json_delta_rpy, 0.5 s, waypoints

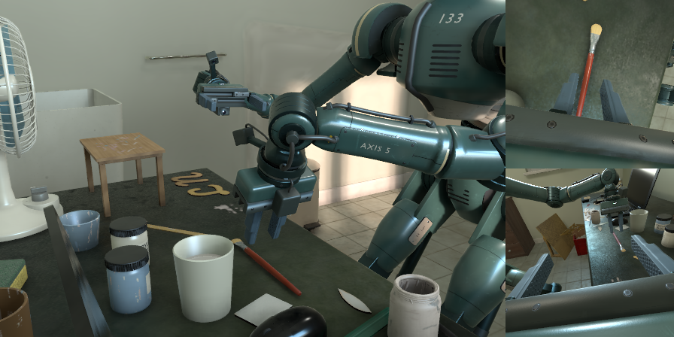R 476 -182 200, 0 99 -12, 100 0 8, 110. L 582 163 56, 3 -40 -91, -100 -6 0, 32. Camera 878 790 367, -39 -87 -28, -91 41 -2

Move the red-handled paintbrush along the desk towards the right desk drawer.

{"right": {"position": {"x": 0.1, "y": 0.1, "z": 0.0}}, "left": {"position": {"x": 2.3, "y": 6.7, "z": -38.2}}}
